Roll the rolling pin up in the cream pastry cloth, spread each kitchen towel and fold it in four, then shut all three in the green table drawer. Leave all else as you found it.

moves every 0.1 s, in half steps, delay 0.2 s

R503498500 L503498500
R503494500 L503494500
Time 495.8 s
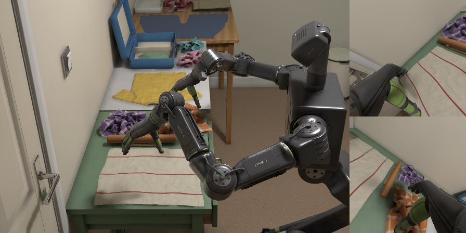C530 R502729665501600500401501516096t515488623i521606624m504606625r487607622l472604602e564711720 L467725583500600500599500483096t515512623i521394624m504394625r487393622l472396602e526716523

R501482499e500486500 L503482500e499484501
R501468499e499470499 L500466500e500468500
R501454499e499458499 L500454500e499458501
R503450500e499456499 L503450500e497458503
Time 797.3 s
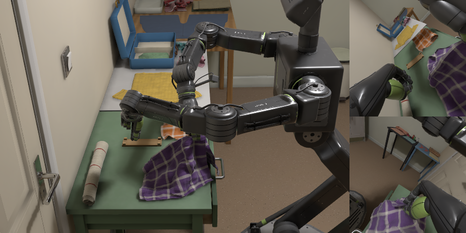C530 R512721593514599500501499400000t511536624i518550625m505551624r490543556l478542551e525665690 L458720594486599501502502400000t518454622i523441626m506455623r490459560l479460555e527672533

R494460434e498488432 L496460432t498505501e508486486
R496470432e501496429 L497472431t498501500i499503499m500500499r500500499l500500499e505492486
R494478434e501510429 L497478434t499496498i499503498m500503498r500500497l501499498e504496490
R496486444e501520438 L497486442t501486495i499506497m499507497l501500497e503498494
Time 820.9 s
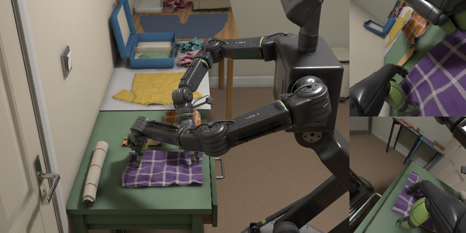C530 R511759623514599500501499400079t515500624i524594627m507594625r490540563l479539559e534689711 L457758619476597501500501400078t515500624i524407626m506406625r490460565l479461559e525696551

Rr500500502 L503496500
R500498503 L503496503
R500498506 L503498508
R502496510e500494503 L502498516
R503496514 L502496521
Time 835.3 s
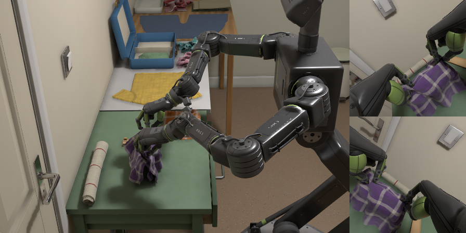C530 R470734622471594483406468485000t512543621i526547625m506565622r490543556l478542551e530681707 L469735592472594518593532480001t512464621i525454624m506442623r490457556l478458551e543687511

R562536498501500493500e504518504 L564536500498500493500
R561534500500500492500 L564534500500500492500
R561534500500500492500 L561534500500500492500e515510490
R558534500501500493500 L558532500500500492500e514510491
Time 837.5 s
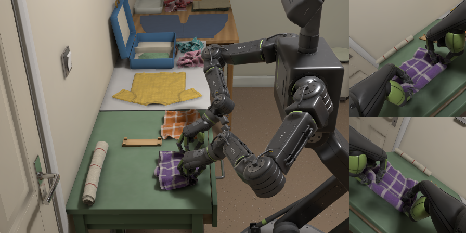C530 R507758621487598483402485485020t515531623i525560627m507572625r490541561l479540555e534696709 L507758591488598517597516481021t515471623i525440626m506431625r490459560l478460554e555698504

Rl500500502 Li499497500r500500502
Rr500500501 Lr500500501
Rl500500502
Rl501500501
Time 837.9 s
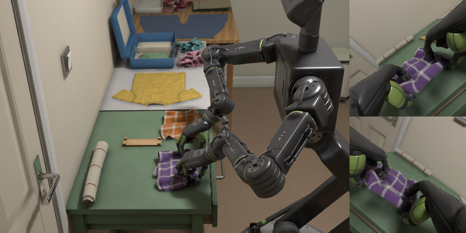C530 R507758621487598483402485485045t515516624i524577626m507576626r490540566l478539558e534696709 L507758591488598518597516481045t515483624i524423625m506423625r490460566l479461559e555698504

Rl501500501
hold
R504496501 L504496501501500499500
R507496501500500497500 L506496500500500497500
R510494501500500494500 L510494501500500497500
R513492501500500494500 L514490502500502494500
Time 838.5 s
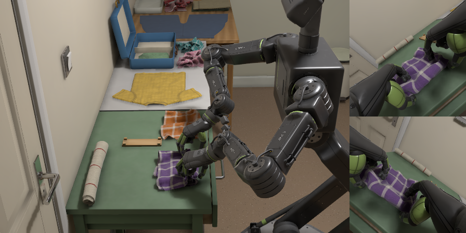C530 R508758621488598483402485485045t515516624i524577626m507576626r490540566l479539559e534696709 L507758591489598518597515481045t515483624i523423626m506423625r490460566l479461559e555698504

R518486501498500496500 L517486500500502494500
R520482502500500497500 L518482501500500494500
R521478501500500497500 L521480501
R521476501 L521474501
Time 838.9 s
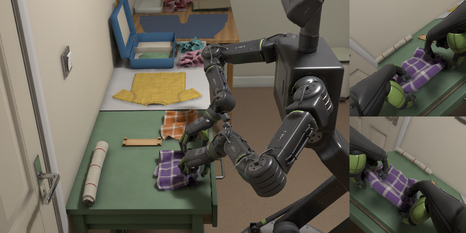C530 R511756621491598482402489485046t515516624i524577626m507577626r490540566l479539559e534696709 L510756590492598518597511480045t515483624i523423626m506423625r490460566l479461559e555696503

R518470501e494480500 L518470501
R513466501500498497500 L513466501500500497500
R503460500500500494500 L504460501500500494500
R497456500500500494500 L496456502500500494500e490470499
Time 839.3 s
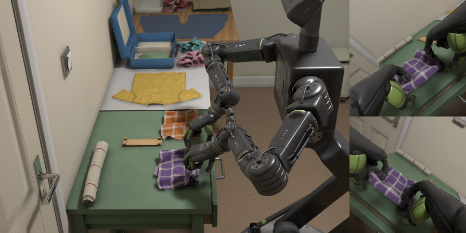C530 R515750621493598482402490485045t515516624i524577626m507577626r490540566l479539559e533693709 L514750590494598518598510480045t515483624i523423626m506423625r490460566l479461559e556694502

R494464500500500494500 L494464503500500494500
R496474502 L494474503
R499486501500500497500 L497486503500500497500
L501494501
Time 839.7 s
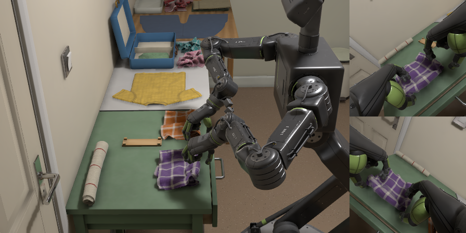C530 R514743621497598482401494485045t515516624i524577626m507577626r490540566l479539559e532687710 L513743590498598518598506480045t515483624i523423626m506423625r490460566l479461559e554689501

hold
R501498501
R502498504t500498500i500502500m500503500 L499498501t500506501i500494500m500494500
R496496516501502501500 L489494500497500503500t500510501i500490500m500490500
R494492533503504503500i500502500 L475488501496498504500m500492500
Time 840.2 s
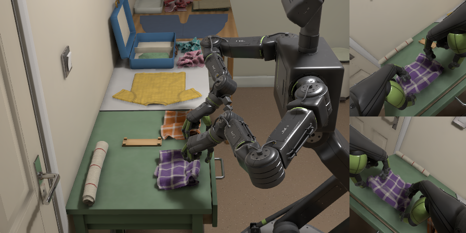C530 R514741621498598483401495485045t515516624i524577626m507577626r490540566l479539559e532686710 L513742590499598518598505480045t515483624i523423626m506423625r490460566l479461559e554688502

R489484558506506503500 L449482501492494509500
R482478580507508501500e533466559 L428476500489492512500
R477474594509510503500 L415472499488490513500
R477474600510510504500 L409472499486490514500e458484535
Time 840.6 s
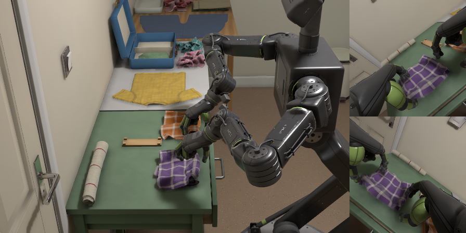C530 R512740628496599485401494488050t515515624i524579626m507579626r490540566l479539559e535685716 L506740590495599515598508482063t515492625i523414626m506414625r490460566l479461559e551687504

R478474598510510504500 L408478504488490513500e457486539
R478474598510512501500 L407486508490492513500e460496542
R478474595510510501500 L406496512495494511500e464502540
R479476585509510503500 L404502514499496510500e466506545
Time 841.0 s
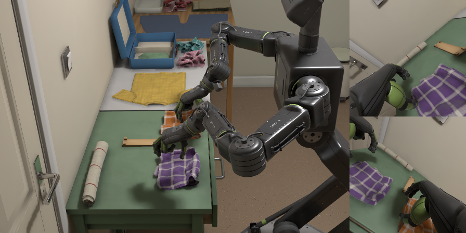C530 R506735649493599492400492495050t515514624i524579626m507579626r490540566l479539559e546677730 L486735590485599504598515488064t515493625i523413626m506414625r490460566l479461559e542685511

R486482564506508503500 L406506515500496508500e467506546
R491486541504504501500 L404508517502496507500
R496492518504502501500 L404510517502496507500
L404510517500494508500
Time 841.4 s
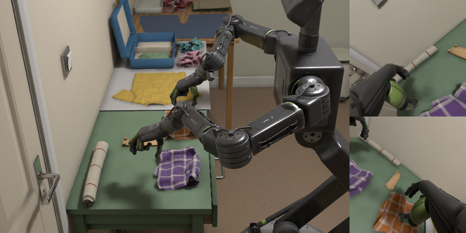C530 R502730668491600498400491501050t515514624i524579626m507579626r490540566l479539559e558674740 L465735593479598501597521491064t515493625i523413626m506414625r490460566l479461559e535685521

L404508517502496510500
R501498499 L407510516502496510500e472508573
L413514513500496508500
L421518513502496507500
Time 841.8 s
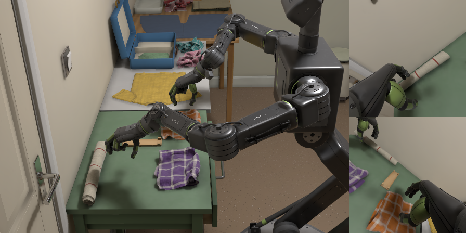C530 R501730670491600500400491502050t515514624i524579626m507579626r490540566l479539559e559674741 L443737597474597501596526495064t515493625i523413626m506414625r490460566l479461559e528688535

L441528510502498504500
L460534504
L479530499500500503500
L493522499
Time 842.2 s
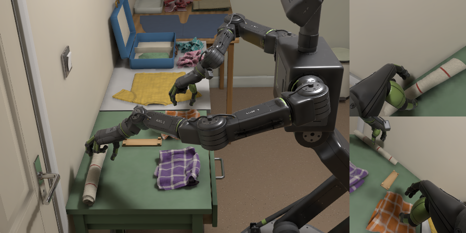C530 R501730671491600500400491502050t515514624i524579626m507579626r490540566l479539559e559673741 L425742600470596501595530497064t515493625i523413626m506414625r490460566l479461559e523690551

L499510499
hold
hold
hold
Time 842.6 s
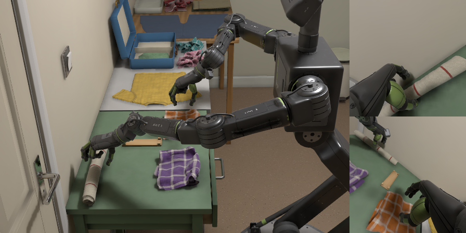C530 R501730670491600500400491502050t515514624i524579626m507579626r490540566l479539559e559673741 L422747600469595501595531497064t515493625i523413626m506414625r490460566l479461559e523693557

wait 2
R504498496 L504498496
hold
R501498496
hold
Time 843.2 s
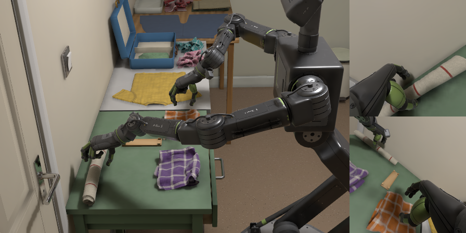C530 R501730670491600500400491502050t515514624i524579626m507579626r490540566l479539559e559673741 L422747600469595501595531497064t515493625i523413626m506414625r490460566l479461559e523693556

hold
L500510497
L497522497
L491534497
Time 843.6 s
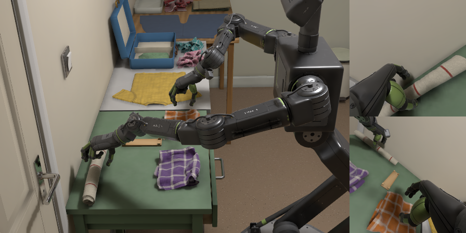C530 R501730670491600500400491502050t515514624i524579626m507579626r490540566l479539559e559673741 L422747600469595501595531497064t515493625i523413626m506414625r490460566l479461559e523693556

L489540497
L491538497
L494526497
L499512499
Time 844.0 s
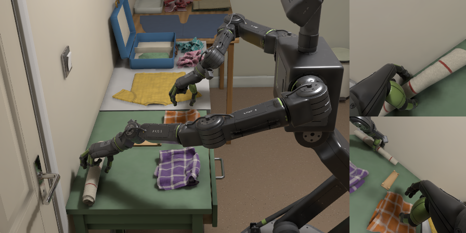C530 R501730670491600500400491502050t515514624i524579626m507579626r490540566l479539559e559673741 L420756600470595501595530497064t515493625i523413626m506414625r490460566l479461559e524697563

hold
hold
Lt501500499
L503504497t501497500i500504500m500505500
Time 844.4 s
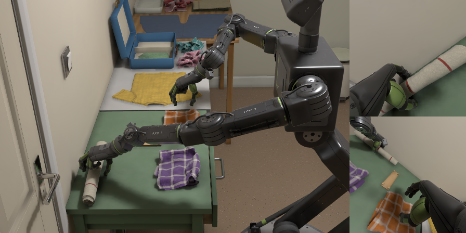C530 R501730670491600500400491502050t515514624i524579626m507579626r490540566l479539559e559673741 L419758600469595501595531497064t515493625i523413626m506414625r490460566l479461559e524699569

L503506497t500496500
L503508497t500494500i500504500m500505500
L503510497i500504500m500505500
Lt500495500i500504500m500505500
L503510497t501495500i500505500m500505500
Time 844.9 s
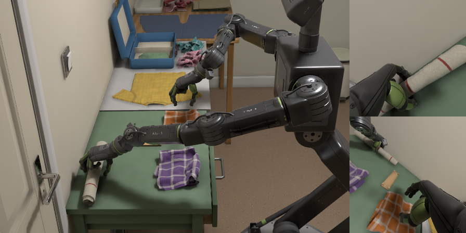C530 R501730670491600500400491502050t515514624i524579626m507579626r490540566l479539559e559673741 L419758600470595501595530498058t515491624i523417626m506419625r490460566l479461559e524699570

L501510496t501495500i500505500m500505500
L501510496t501496501i500506500m500505500
L501512496t500496501i500506500m500505500
Lt500496501i500506500m500505500
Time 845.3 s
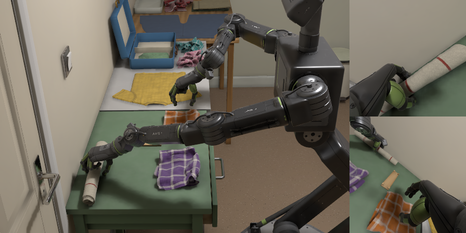C530 R501730670491600500400491502050t515514624i524579626m507579626r490540566l479539559e558673741 L419759600470595501595530497046t515485624i523423626m506425625r490460566l479461559e524699570

Lt500496500i500506500m500505500
Lt500496500i500506500m500505500
Lt500495500i500507500m500506500
Li500508499m500506499
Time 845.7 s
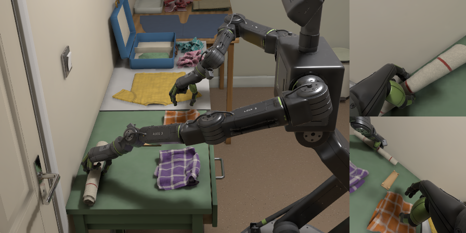C530 R501730670491600500400491502050t515514624i524579626m507579626r490540566l479539559e558673741 L419759600470595501595530497035t515480625i524430626m506430626r490460566l479461559e525699571

L504510496t500496499i500506498m500504498
Lt501487497i499510497m499508497r500500498l500499499
Lt501479495i498513496m499511496r500500497l501500497
Lt502477495i498514497m499512496r500500497l501500497
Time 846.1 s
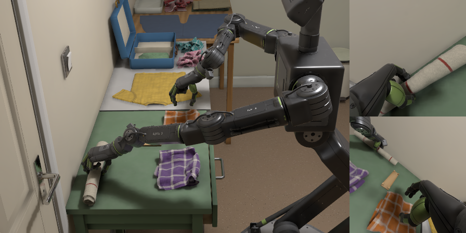C530 R501730670491600500400491502050t515514624i524579626m507579626r490540566l479539559e558673741 L418759600469595501595531497033t515480625i524432626m507432626r490460566l479461559e525699571

R501498499 L504508496r500500497l501500497
L507500496i498514496r500500497
L511488497r500500497l500500498
L518468495r500500497l500500498e496482438
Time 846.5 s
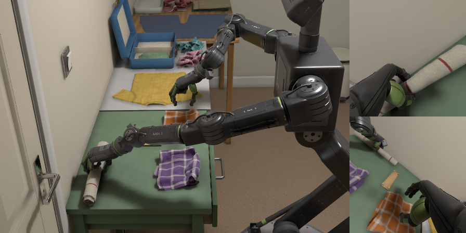C530 R501730670491600500400491502050t515514624i524579626m507579626r490540566l479539559e558673741 L418759600469595501595531497032t515479624i524432626m506432626r490460562l479461556e525699571

L528446494l500499498e492468424
L542436488t502476494r500499498l500499498
L556436482500500497500t501490499i500505499m500503499r500500507l500501506
L570440473t501483497i499508498m500507498r500500505l500501504
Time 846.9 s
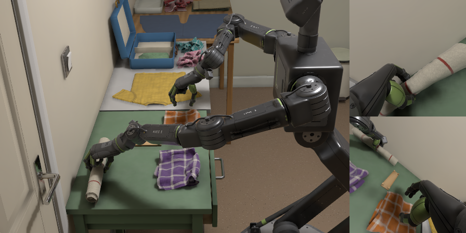C530 R501730670491600500400491502050t515514624i524579626m507579626r490540566l479539559e559674741 L422754599469595501595531498032t515481625i524433626m506434625r490460559l479460553e523696558

L583444468500500494500t502475494i499512497m500510496r499499500l500499501
L585448465r500500497l501499497
L578452467500500494500m499511496r500500497e527472429
L560462474r500499497l500499498e520472450
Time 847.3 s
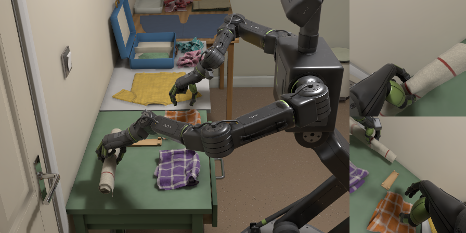C530 R501730670491600500400491502050t515514624i524579626m507579626r490540566l479539559e559674741 L436741594471596500596529498032t515481625i524433626m506434626r490460563l478461556e527690538

L539474485r500499497l500500498e512486473
L520486494500500497500l500499498e505494489
Lr500499498l500499498
L501496499
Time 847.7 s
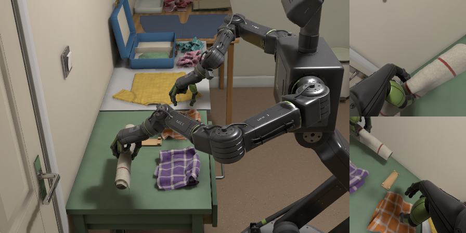C530 R501730670491600500400491502050t515514624i524579626m507579626r490540566l479539559e559674741 L449734589473596500596527498032t515481625i524433626m506434626r490459558l479459553e532685526

hold
Lr499499499
hold
hold
B499500500
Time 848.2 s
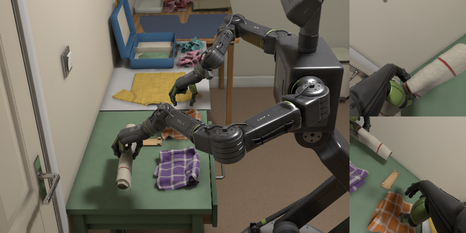C530 R501730670491600500400491502050t515514624i524579626m507579626r490540566l479539559e559674741 L450734589474597500596526498032t515481625i524433626m506434626r490458556l478458551e532685525

B497499500
B495499500
B494498500
B493498500
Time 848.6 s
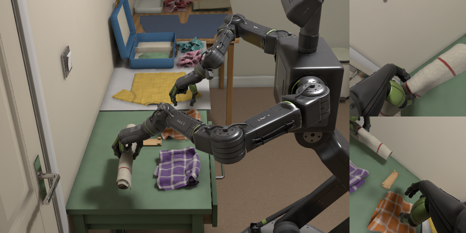C530 R501730670491600500400491502050t515514624i524579626m507579626r490540566l479539559e559674741 L450734589474597500597526498032t515481625i524433626m506434626r490457556l478458551e532685525

B492498500
B491498500
B491497500
B491497500
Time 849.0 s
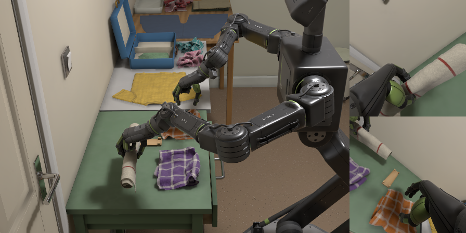C530 R505730671491600500400491502050t515514624i524579626m507579626r490540566l479539559e562674742 L454734589474597500596526498032t515481625i524433626m506434626r490458556l478458551e535685526

B490498500
B490498499
B490497499
B491497500
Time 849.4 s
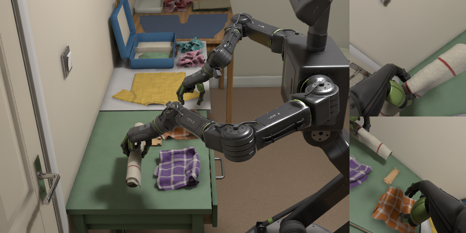C530 R509730672491600500400491502050t515514624i524579626m507579626r490540566l479539559e566674743 L458734591474597500597526498032t515481625i524433626m506434626r490457556l478458551e540685527

B492498500
B493498500
B493498500
B494499500
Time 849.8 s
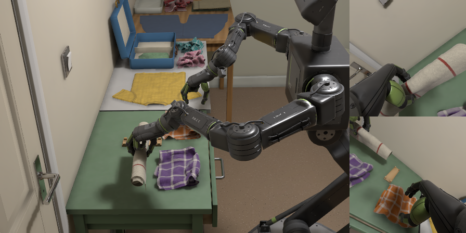C530 R513730673491600500400491502050t515514624i524579626m507579626r490540566l479539559e571674744 L462734592474596500596526498032t515481625i524433626m506434626r490457556l478458551e544685528

B496499500
B497499500
hold
hold
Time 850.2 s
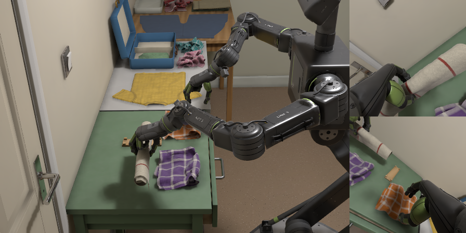C530 R516730674491600500400491502050t515514624i524579626m507579626r490540566l479539559e573674744 L464733592474596500596526498032t515481625i524433626m506434626r490457556l478458551e546685529

B499500500
B497499500
B495499500
B494498500
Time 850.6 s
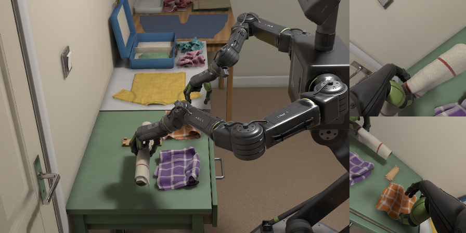C530 R516730674491600500400491502050t515514624i524579626m507579626r490540566l479539559e574674745 L464734592474597500597526498032t515481625i524433626m506434626r490457556l478458551e547685529

B493498500
B492498500
B491498500
B491497500
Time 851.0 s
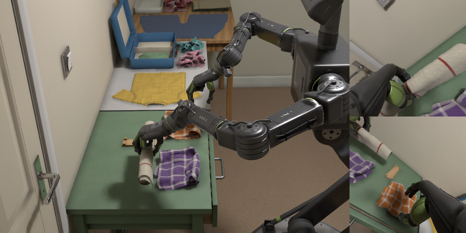C530 R519730674491600500400491502050t515514624i524579626m507579626r490540566l479539559e576674745 L468733593474596500596526498032t515481625i524433626m506434626r490458556l478458551e549685529

B491497500
B490498500
B490498500
B490497500
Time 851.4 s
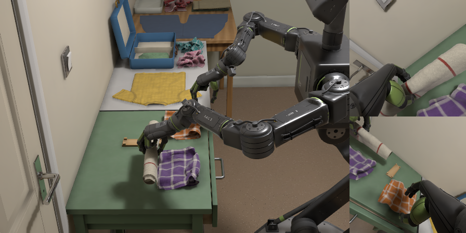C530 R523730675491600500400491502050t515514624i524579626m507579626r490540566l479539559e580674746 L472734594474597500596526498032t515481625i524433626m506434626r490457556l478458551e553685530

B491497500
B492498500
B493498499
B494498499
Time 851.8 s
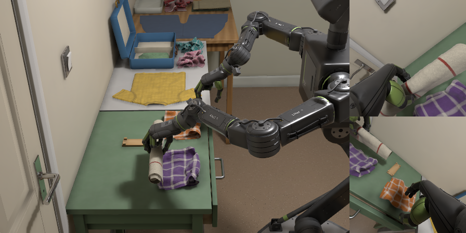C530 R527730676491600500400491502050t515514624i524579626m507579626r490540566l479539559e584674747 L476733595474596500596526498032t515481625i524433626m506434626r490457556l478458551e557685531

B495499500
B496499501
hold
B499500500
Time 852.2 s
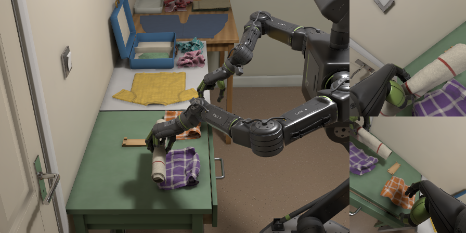C530 R530730677491600500400491502050t515514624i524579626m507579626r490540566l479539559e587674748 L478734596474597500596526498032t515481625i524433626m506434626r490457556l478458551e560685532

B499500499
B498500500
B496499500
B495498500
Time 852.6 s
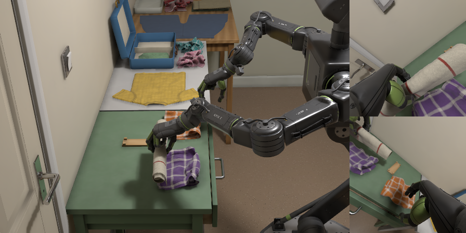C530 R530730677491600500400491502050t515514624i524579626m507579626r490540566l479539559e588674748 L479734596474597500597526497032t515481625i524433626m506434626r490457556l478458551e561685532

B494498500
B492498500
B491498500
B491498500
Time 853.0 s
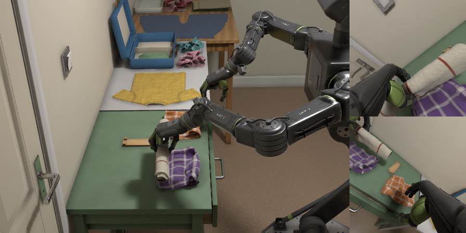C530 R533730678491600500400491502050t515514624i524579626m507579626r490540566l479539559e590674749 L481734597474597500596526498032t515481625i524433626m506434626r490458556l478458551e563685533

B491498500
B490497500
B490497500
B490497500
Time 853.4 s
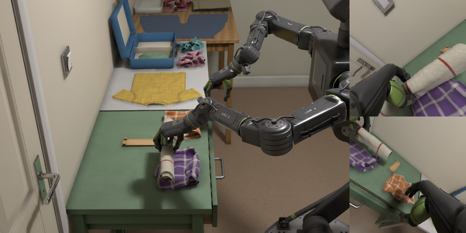C530 R537730679491600500400491502050t515514624i524579626m507579626r490540566l479539559e594674749 L485734597474597500596526498032t515481625i524433626m506434626r490458556l478458551e567685534

B491498499
B492498499
B492498500
B493498500
